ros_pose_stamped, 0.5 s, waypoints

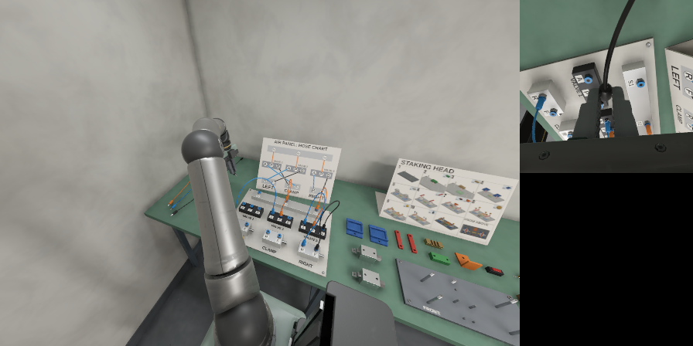R 361 -499 196, -27 5 -96, -15 -99 -1, 11. Base. Head -67 39. Camera -33 72 730, 31 -71 -63, -92 -40 0
pose: {position: {x: 0.3606, y: -0.4988, z: 0.1956}, orientation: {x: -0.987, y: 0.075, z: 0.140, w: 0.013}}
gripper: {position: 0.0115}
base: {forward: 0.0000, left: 0.0000, turn_left: 0.000}
head: {pan: -1.161, tilt: 0.680}

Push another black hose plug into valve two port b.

pose: {position: {x: 0.2948, y: -0.5422, z: 0.2207}, orientation: {x: -0.975, y: -0.218, z: 0.041, w: -0.007}}
gripper: {position: 0.0004}
